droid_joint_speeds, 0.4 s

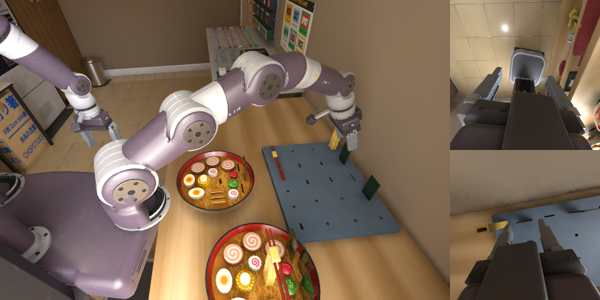R joints 56 62 -2 53 -13 44 30, 389 -749 124, 9 -42 -90, -98 -20 0, 56. L joints -21 -1 41 107 0 32 21, 341 77 104, 0 0 -100, 0 -100 0, 94. Torso joints 657. Base. Camera -208 -423 594, 74 10 -67, 10 -99 -3

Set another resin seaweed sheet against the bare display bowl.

[0.00, 0.08, 0.02, -0.05, -0.01, -0.04, 0.02, 0.41, 0.00, -0.04, -0.02, 0.00, 0.00, 0.07, 0.00, 0.00, -0.020, 0.000, 0.000, 0.000]
